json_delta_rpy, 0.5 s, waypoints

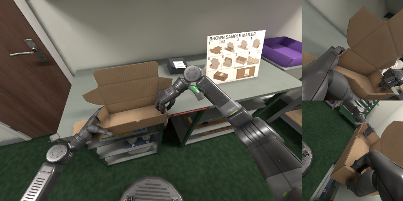R 447 -38 892, -2 7 -100, -32 94 7, 8, tips 15 33 124, 24 55 126, 4 55 125, -10 43 55, -22 41 51. L 374 210 894, 30 -95 -4, -95 -30 -2, 96, tips 18 27 117, 19 -132 106, 4 -131 108, -13 -131 104, -30 -125 84. Base. Head 3 45. Camera 98 5 1358, 66 4 -75, 6 -100 0

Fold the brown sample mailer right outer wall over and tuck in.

{"right": {"position": {"x": -13.3, "y": 44.5, "z": 57.3}, "rotation": {"roll": -3.6, "pitch": -0.7, "yaw": 0.0}, "grip": 0.34, "thumb": {"thumb_x": -0.1, "thumb_y": -11.3, "thumb_z": 1.0}, "index": {"index_x": -0.5, "index_y": 14.8, "index_z": -1.0}, "middle": {"middle_x": 1.1, "middle_y": 13.3, "middle_z": 0.1}, "ring": {"ring_x": 0.1, "ring_y": -2.3, "ring_z": 5.0}, "little": {"little_x": 1.0, "little_y": -1.7, "little_z": 3.5}}, "left": {"position": {"x": -0.4, "y": 0.7, "z": -6.9}, "rotation": {"roll": -2.3, "pitch": 0.6, "yaw": 0.1}, "thumb": {"thumb_x": -1.6, "thumb_y": -1.0, "thumb_z": 0.5}, "index": {"index_x": 0.9, "index_y": 4.7, "index_z": 3.4}, "middle": {"middle_x": 0.1, "middle_y": 0.0, "middle_z": -0.1}, "ring": {"ring_x": -0.2, "ring_y": -0.1, "ring_z": -0.4}, "little": {"little_x": -0.9, "little_y": -1.3, "little_z": -1.2}}, "base": {"forward": 0.0, "left": -0.1, "turn_left": 0.0}}
